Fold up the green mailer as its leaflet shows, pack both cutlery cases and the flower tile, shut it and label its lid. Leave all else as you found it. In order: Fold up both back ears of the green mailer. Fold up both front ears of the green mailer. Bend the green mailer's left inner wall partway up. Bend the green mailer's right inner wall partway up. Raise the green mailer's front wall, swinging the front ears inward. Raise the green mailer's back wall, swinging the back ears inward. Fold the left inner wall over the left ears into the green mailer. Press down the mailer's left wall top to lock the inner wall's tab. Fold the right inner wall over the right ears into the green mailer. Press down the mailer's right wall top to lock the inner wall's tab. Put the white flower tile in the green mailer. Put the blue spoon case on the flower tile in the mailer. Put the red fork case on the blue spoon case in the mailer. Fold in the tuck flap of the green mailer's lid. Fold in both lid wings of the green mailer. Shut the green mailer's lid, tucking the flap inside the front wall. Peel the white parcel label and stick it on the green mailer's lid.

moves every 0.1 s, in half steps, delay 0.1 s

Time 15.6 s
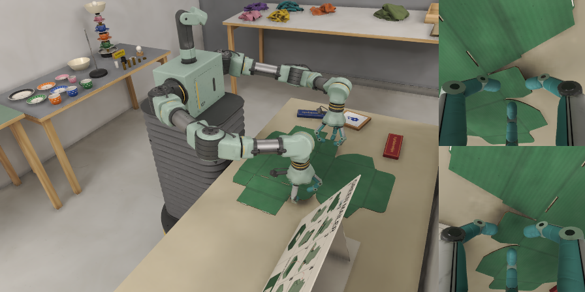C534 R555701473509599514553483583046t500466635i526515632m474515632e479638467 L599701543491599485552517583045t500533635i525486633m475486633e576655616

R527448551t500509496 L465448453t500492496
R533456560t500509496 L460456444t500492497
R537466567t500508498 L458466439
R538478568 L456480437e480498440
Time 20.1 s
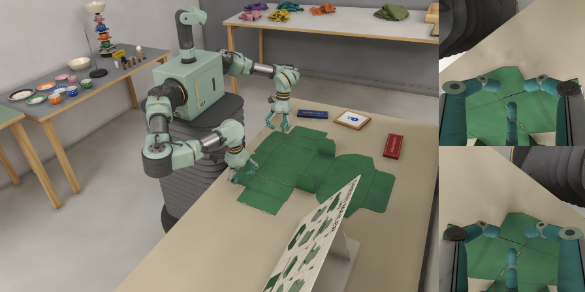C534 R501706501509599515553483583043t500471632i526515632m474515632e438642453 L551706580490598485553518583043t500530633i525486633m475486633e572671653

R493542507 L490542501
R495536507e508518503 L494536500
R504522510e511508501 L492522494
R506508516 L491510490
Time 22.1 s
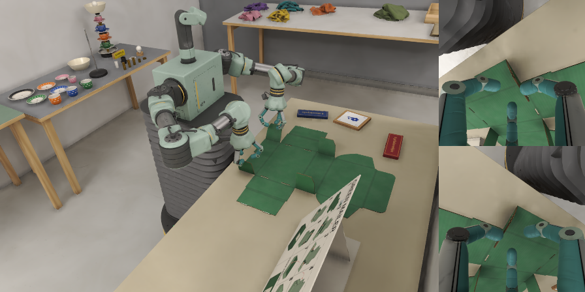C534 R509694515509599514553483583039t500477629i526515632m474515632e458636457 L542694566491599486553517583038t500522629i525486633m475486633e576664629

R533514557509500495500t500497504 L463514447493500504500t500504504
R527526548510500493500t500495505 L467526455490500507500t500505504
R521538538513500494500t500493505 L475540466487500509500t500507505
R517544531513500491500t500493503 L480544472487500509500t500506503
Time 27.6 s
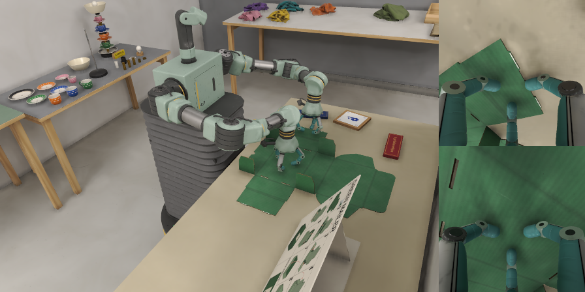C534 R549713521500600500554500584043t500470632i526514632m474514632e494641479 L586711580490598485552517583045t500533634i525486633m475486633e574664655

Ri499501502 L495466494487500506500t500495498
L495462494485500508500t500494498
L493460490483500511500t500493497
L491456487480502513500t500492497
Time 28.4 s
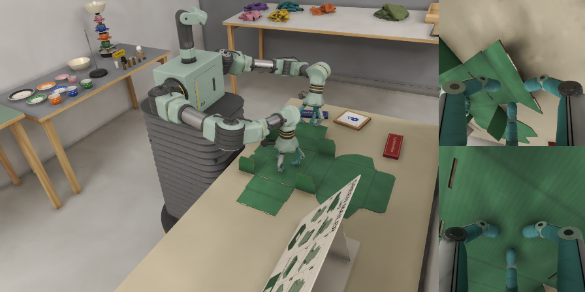C534 R549713521500600500554500584042t500471632i525514632m475514632e494641479 L585699577480593468550537578042t500529631i525486633m475486633e573664659

Ri501503502m499503502 L479464468483500511500
L479470471487502509500
Rm498503502 L485480478490500507500t500499502
L493490493497500503500t500504502
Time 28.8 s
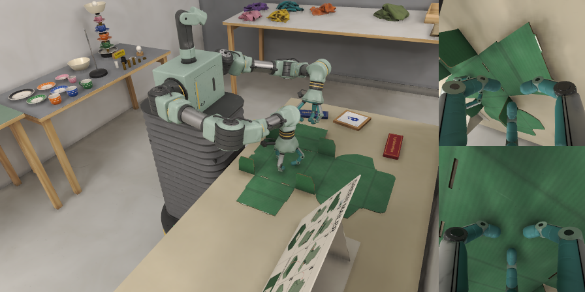C534 R549713521500600500554500584042t500471632i525515632m475515632e494641479 L581694572475589461547546575039t500524631i525486633m475486633e573665657

Rt500499501i502503502 L506508513507500496500t500506502
Ri502503503 L517528531519500488500
Rm498503503 L525550542531500480500
Rt500498501 L526566544535500476500
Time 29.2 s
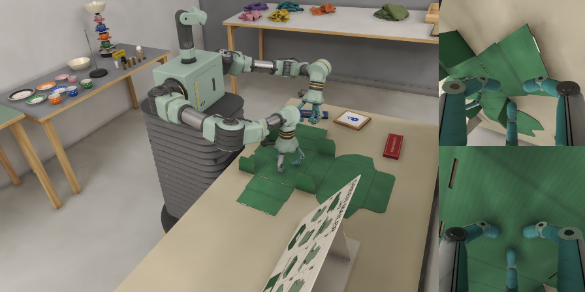C534 R549713521500600500554500584042t500471632i525514632m475514632e494641479 L584699577481593470550536579042t500529632i525486633m475486633e573664658

L522576536534500478500
Ri503503503m497503503 L514578525529500482500
L504560510519500488500
L496536498
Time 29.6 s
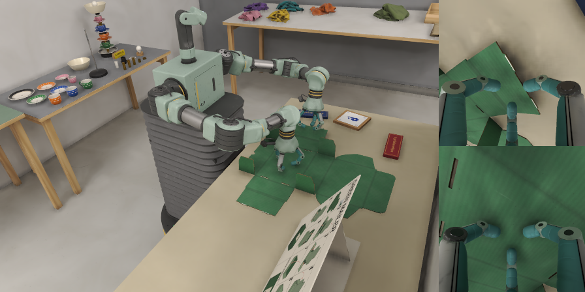C534 R549713521500600500554500584042t500471632i525514632m475514632e494641479 L587711581490598484553519583042t500529632i525486633m475486633e573664657

Ri503504503m497504503 L492514491
L491502487500500500500
L492492488491500505500
Ri504504503m496504503 L493482493481500512500
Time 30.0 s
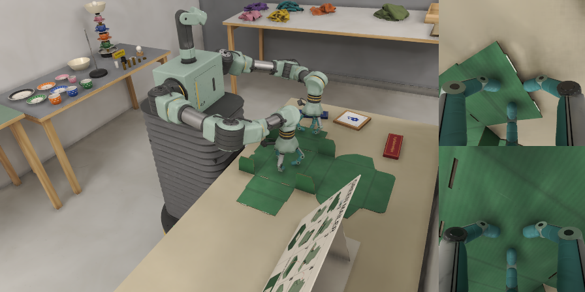C534 R549713521500600500554500584042t500471632i525514632m475514632e494641479 L586712580490598484553519583043t500531633i525486633m475486633e573665655

Rt500498501 L496470496471500518500t500499500
Rm496505503 L497462497465500521500
Ri504505503 L497458497462500524500t500497500
L495454494462500524500
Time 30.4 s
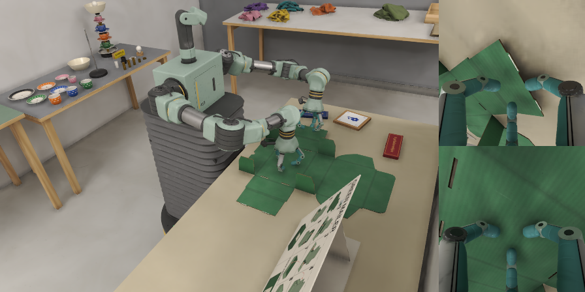C534 R549713521500600500554500584042t500470633i525514632m475514632e494641479 L586706579479592466549540578044t500532633i525486633m475486633e571667661

L492450491465500521500t500496499
L489446485471500518500t500495499
Ri504505504 L485442478
L482436471
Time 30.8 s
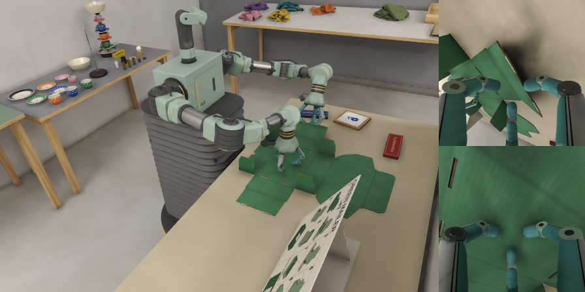C534 R549713521500600500554500584043t500470633i525515632m475515632e494641479 L585699577471584454545554571042t500529632i525486633m475486633e570669664

Rm496504503 L472432460500502500500
Ri505505504 L467428452509502495500
L460428442516502488500
L456430431522500485500
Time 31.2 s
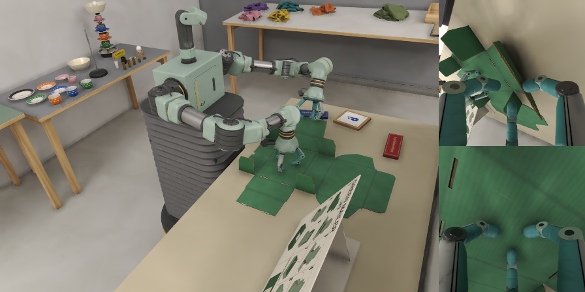C534 R549712521500600500554500584043t500470633i525515632m475515632e493641479 L580689571472586457546552572041t500528632i525486633m475486633e573664657

L451438426528500483500t500500501
L449448420532500479500t500501500
L446460417534500478500
L446472417534500478500
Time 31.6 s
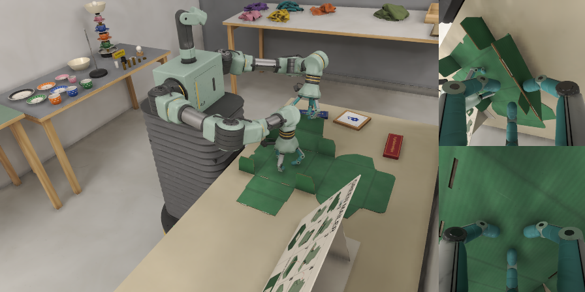C534 R549712521500600500554500584043t500470633i525515632m475515632e494641479 L572680557483595473551532580042t500529632i525486633m475486633e578654640

Rm495503503 L447480418528500483500
L451486426522500485500
Ri505504503 L470482455
L491474490
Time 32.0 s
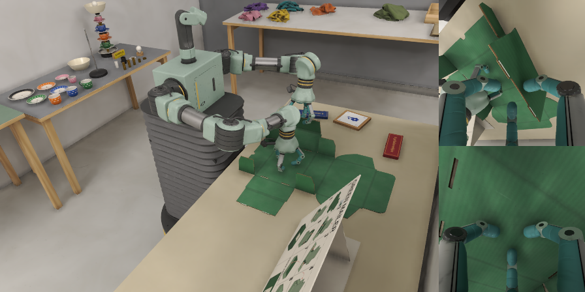C534 R549712521500600500554500584043t500470633i525515632m475515632e494641479 L566678548490598485553518583042t500529632i525486633m475486633e579645622

L516464526
L530454551500500500500
L537448561
Ri506503503 L535446560
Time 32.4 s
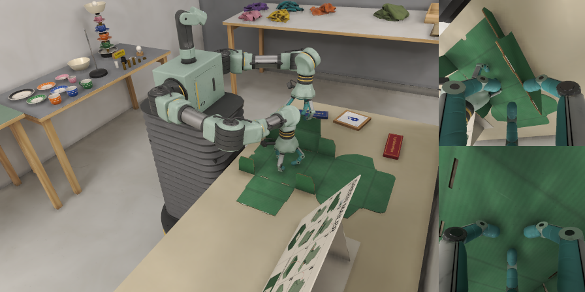C534 R549712521500600500554500584044t500470633i525515632m475515632e494641479 L570671554491598485553518583042t500529632i525486633m475486633e579640626

Ri506503504 L525460542
hold
Rt500499501m495502503
Rt500500501
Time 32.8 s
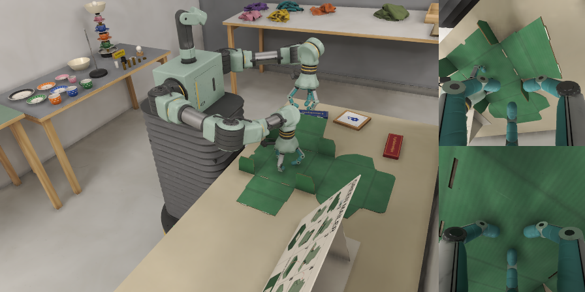C534 R549712521500600500554500584044t500470633i525515632m474515632e494641479 L573667558491598485553518583042t500529632i525486633m475486633e580637631

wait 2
Lt500502502i502498502m498499502
Lt500513510i512493510m488493510
Rm495501503 Lt500528515i528484515m472483515
Lt500545512i537479512m463478512
Lt500537505i533481504m467481504
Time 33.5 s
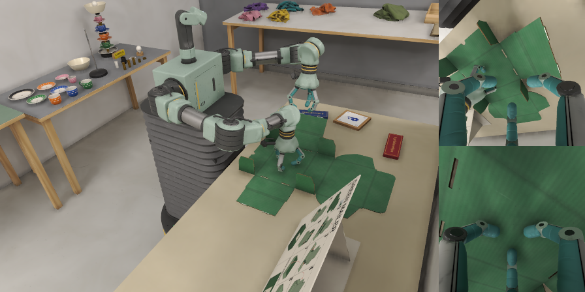C534 R549712521500600500554500584044t500470633i525515633m474515633e494641479 L573667558491598485553518583083t500548645i543475646m457475646e580636631

Lt500524499i521488499m479488499
Lt500511498
Lt500505499
Ri507503504
